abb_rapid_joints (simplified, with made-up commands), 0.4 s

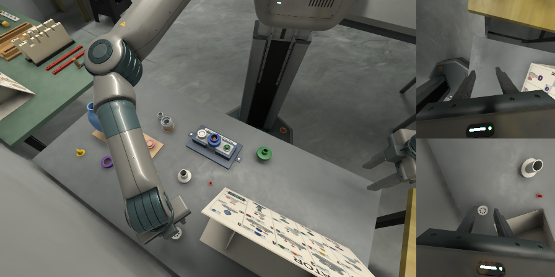R joints 67 31 -84 66 -105 77 -10, 710 -263 62, -1 1 -100, -71 70 1, 49. L joints 62 59 -85 124 -113 82 -25, 459 302 121, 0 0 -100, 100 0 0, 60. Torso joints 761. Base. Camera 768 -128 713, -50 -12 -86, -20 98 -2
T_ROB_R: MoveAbsJ [67.3,30.6,-84.3,65.5,-104.9,76.7,-9.9], v10, fine, tool0;
T_ROB_R: g_MoveTo 49.0;
T_ROB_L: MoveAbsJ [61.9,59.2,-85.3,123.7,-113.2,81.7,-24.5], v10, fine, tool0;
T_ROB_L: g_MoveTo 60.0;
Set_torso [760.9];
Set_base [0.0,0.0,0.0];

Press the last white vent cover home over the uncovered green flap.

T_ROB_R: MoveAbsJ [66.5,28.3,-84.5,60.8,-105.5,74.6,-13.7], v60, fine, tool0;
Set_base [-0.1,-0.1,0.0];
